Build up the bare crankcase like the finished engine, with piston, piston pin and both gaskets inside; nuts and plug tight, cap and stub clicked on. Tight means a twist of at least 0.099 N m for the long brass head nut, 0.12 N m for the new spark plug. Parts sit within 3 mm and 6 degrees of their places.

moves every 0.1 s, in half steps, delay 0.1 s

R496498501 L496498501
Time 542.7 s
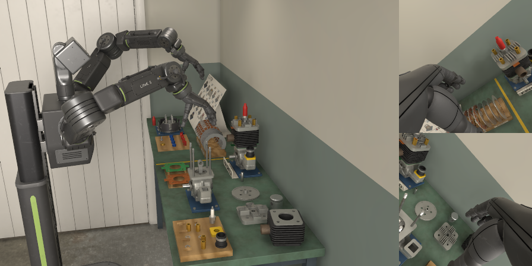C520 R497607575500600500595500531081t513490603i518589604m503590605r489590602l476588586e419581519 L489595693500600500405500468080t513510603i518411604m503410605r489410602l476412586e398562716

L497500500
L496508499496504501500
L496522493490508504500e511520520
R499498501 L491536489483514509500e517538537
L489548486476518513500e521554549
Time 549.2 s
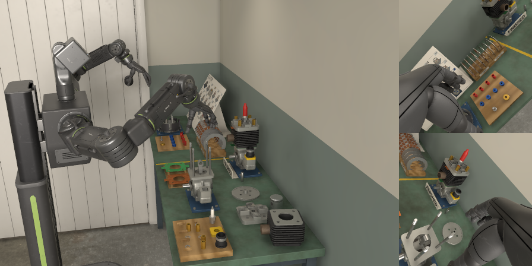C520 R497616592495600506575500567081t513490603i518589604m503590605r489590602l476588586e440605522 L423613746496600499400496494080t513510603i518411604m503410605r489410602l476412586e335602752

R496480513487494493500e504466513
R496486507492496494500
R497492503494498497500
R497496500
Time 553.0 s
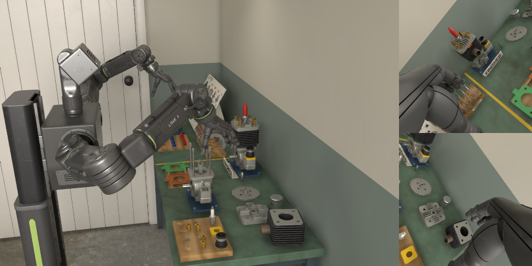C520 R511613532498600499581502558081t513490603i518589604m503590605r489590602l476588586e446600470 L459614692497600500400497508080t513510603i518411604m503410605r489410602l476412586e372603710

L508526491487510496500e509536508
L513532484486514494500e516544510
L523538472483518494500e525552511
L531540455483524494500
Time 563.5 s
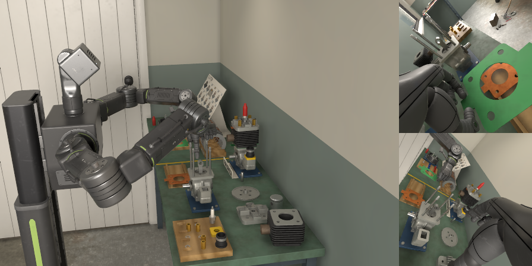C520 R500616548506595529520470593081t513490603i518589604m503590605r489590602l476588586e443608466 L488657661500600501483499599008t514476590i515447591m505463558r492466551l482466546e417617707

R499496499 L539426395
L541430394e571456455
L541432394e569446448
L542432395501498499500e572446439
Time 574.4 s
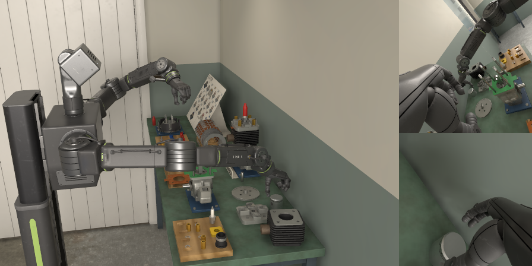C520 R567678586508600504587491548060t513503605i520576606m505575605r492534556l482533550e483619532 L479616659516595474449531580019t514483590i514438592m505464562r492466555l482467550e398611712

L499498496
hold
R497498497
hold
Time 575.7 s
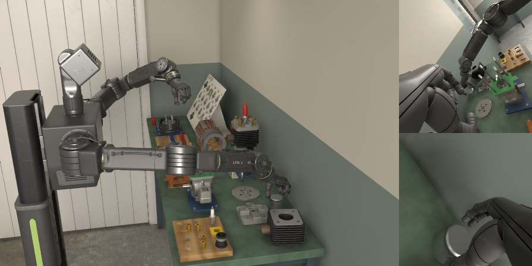C520 R568683585508600504587492548060t513503605i520576606m505575605r492534556l482533550e483623532 L479616658516595474449531580019t514483590i514438592m505464562r492466555l482467550e398611712

R497502497
hold
Rt500501500i500498500m500497500
Rt500504500i500496500m500495500
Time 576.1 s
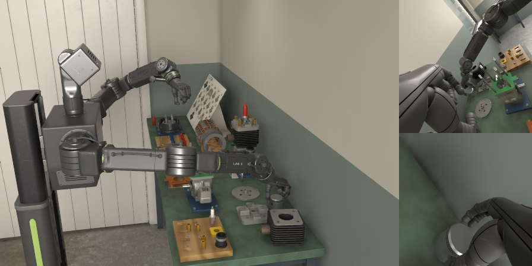C520 R568684585508600504587491548060t513503605i520575606m505575605r492534556l482533550e483623532 L479616658516595474449531580019t514483590i514438592m505464562r492466555l482467550e398611712

Rm500495500
Ri500496500m500495500
Rt500503500i500496500m500495500
Rt500503500i500496500m500495500
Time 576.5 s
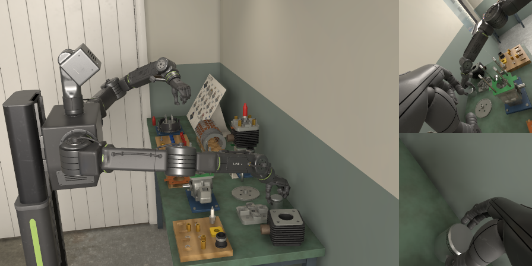C520 R568684585508600504587491548050t513507605i520570606m505569605r492534556l482533550e483623532 L479616658516595474449531580019t514483590i514438592m505464562r492466555l482467550e398611712

Rt500504500i500496500m500495500
Ri500495500m500495500
Rt500504500i500495500m500498500
Rt500499500i500495500m500500499
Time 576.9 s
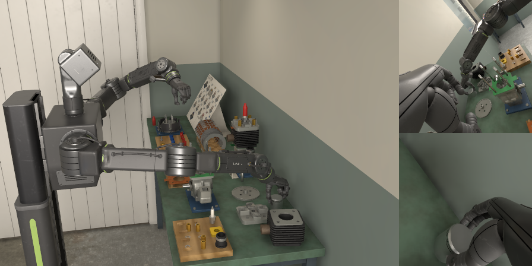C520 R568684585508600504587491548043t513509605i520565606m505565606r492534556l482533550e483623532 L479616658516595474449531580019t514483590i514438592m505464562r492466555l482467550e398611712

Rt500500499i500499500m500499500
Rt500506499i500497499m500496499r500500499
Rt501514499i500495499m500493499r500500497l500500498
Rt501517498i499493499m500492498l501500498
hold
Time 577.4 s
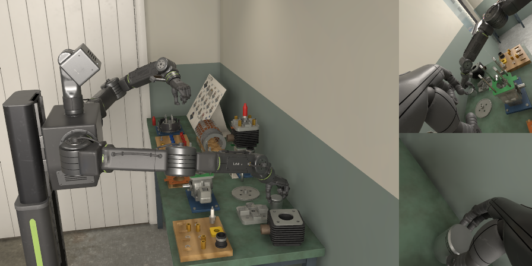C520 R568684585508600504587492548041t513510604i520564605m505564605r492534554l482533549e483623532 L479616658516595474449531580019t514483590i514438592m505464562r492466555l482467550e398611712

R497492497t501516498i499491499m500491498r500500498l501501498
R497484497r500500498
R497474497t500516498r500500498l500500498
R496466499r500500498l500500498
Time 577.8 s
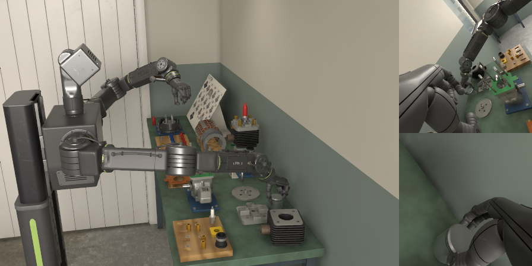C520 R568682584508600504587491548041t513510604i520563606m505563605r492534551l482534546e483622531 L479616658516595474449531580019t514483590i514438592m505464562r492466555l482467550e398611712

R496464499
R496466499r500500498l500500498
hold
R497488497
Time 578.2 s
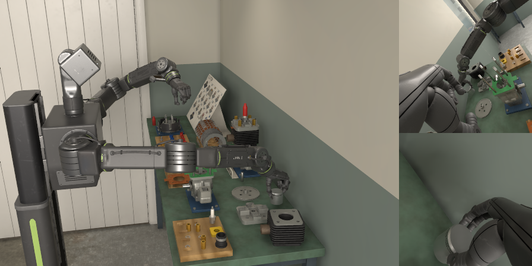C520 R568676585508600504587491548041t513510604i520563606m505563605r492534549l482534544e483619530 L479616658516595474449531580019t514483590i514438592m505464562r492466555l482467550e398611712

Rt501516498r500501498l500501499
hold
hold
R494462500500498500500e497480497
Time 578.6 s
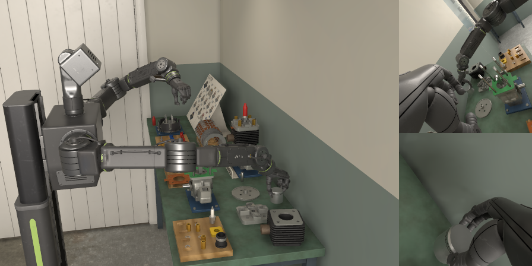C520 R568676584508600504587491548041t513510604i520563606m505563605r492534548l482534543e483619530 L479616658516595474449531580019t514483590i514438592m505464562r492466555l482467550e398611712

R487426501500492500500e499462487
R470396507500480500500t502517498r500501499l500501499e494442472
R449392511501470501500
R429396517501462501500
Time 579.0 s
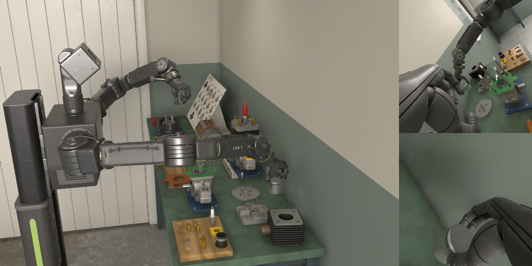C520 R564662586507600504583492556041t513510605i520563606m505563605r492535547l482535543e482610525 L479616658516595474449531580019t514483590i514438592m505464562r492466555l482467550e398611712

R415404523501458501500
R404412526500458500500
R398418528501458501500e482462453
R395422528501458501500e482462462
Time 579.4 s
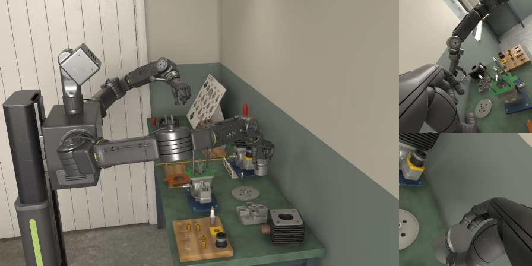C520 R549647590506600506567491574041t514510605i520563606m505563605r492535547l482535542e479602515 L479616658516595474449531580019t514483590i514438592m505464562r492466555l482467550e398611712

R395424528501456501500
R395426528501456501500
R394426530500458503500
R394426530500458503500
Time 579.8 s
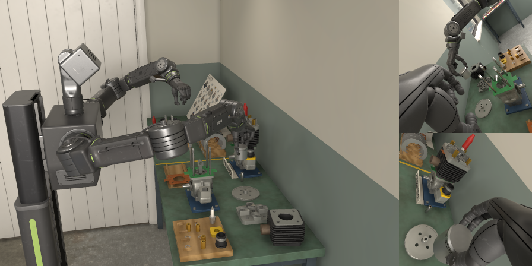C520 R531634595504600508546491588041t514510605i520563606m505563605r492535547l482535542e476597510 L479616658516595474449531580019t514483590i514438592m505464562r492466555l482467550e398611712

R394426530499458501500
R394430530501456501500e492476500
R393438531501458501500
R393472531500458503500
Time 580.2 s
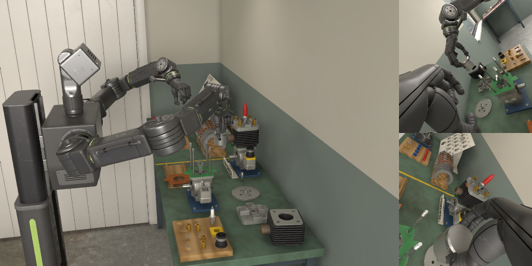C520 R513622601502600508523491597041t514510605i520563606m505563605r492535547l482535542e474593509 L479616658516595474449531580019t514483590i514438592m505464562r492466555l482467550e398611712

R398512528499458501500
R426562520500464503500
R456592510501472501500e516550496
R480602503501484501500t500517498r499501500e513548493
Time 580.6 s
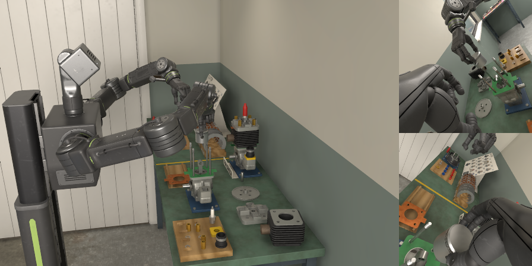C520 R499629605500600508501492600041t514510605i520563606m505563605r492535547l482535542e476597509 L479616658516595474449531580019t514483590i514438592m505464562r492466555l482467550e398611712

R492588500e510540496
R496556499e506526497
hold
hold
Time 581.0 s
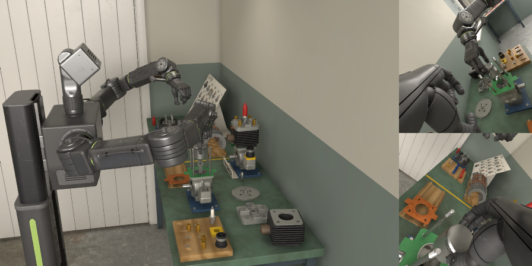C520 R498641605500600508498492600041t513510605i520563606m505563605r491536547l481536542e477602508 L479616658516595474449531580019t514483590i514438592m505464562r492466555l482467550e398611712

L497498497
hold
hold
hold
R499500499
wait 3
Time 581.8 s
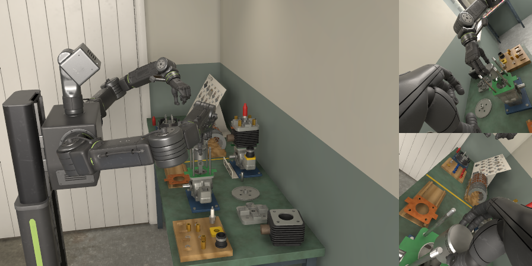C520 R498641605499600508498492600041t513510605i520563606m505563605r491536547l481536542e477602508 L479616658516595474449531580019t514483590i514438592m505464562r492466555l482467550e398611712

R500502497
R500508497
R500516497499500499500
R499522499
R499528499
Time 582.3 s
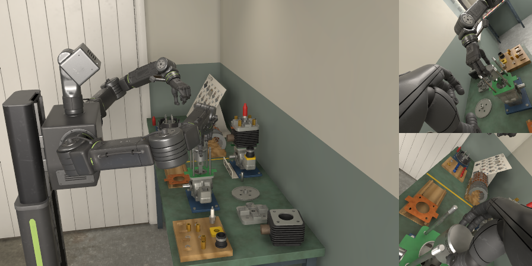C520 R498644605500600508498492600041t513510605i520563606m505563605r491536547l481536542e477603508 L479616658516595474449531580019t514483590i514438592m505464562r492466555l482467550e398611712

R499532499
R497534497
R497532497
R497524497
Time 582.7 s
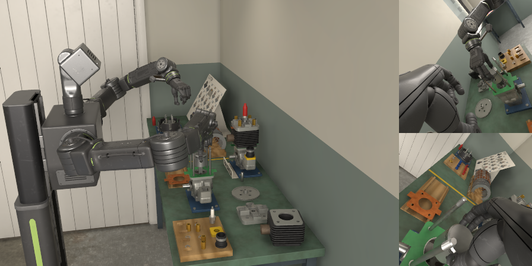C520 R498650605500600508498492600041t513510605i520563606m505563605r491536547l481536542e478606508 L479616658516595474449531580019t514483590i514438592m505464562r492466555l482467550e398611712

R499516499
R499510499
R499508499t501513499i499494499m500494499
Rt500504500i500498500m500498500
